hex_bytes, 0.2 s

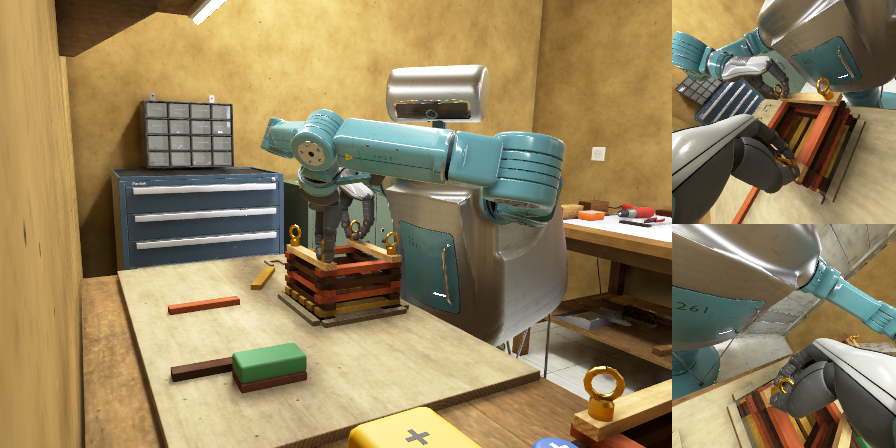R 42 200 1018, -1 100 0, 81 1 -59, 8, tips 13 35 124, 21 59 125, 4 58 125. L -13 200 828, 0 100 1, 5 1 -100, 6, tips 19 -37 123, 22 -61 125, 4 -57 124. Base. Camera 338, 0 18 98, 100 -1 0

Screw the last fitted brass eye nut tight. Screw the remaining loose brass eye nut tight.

80B7FE7FF80D816B11FFF8148057FD8008008008008008007F97F88037F780BAE1FFF800800800800800800800800800800800800
